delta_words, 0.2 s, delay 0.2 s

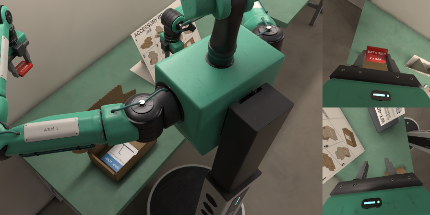R 40 914 945, 0 100 1, 58 1 -82, 50. L -497 752 741, 0 100 0, 39 0 92, 59. Base. Camera 2017, 0 80 60, 100 0 0

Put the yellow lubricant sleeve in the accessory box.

R left 1 tipaway 0 L left 1 tipaway 0 close 11 B526390574
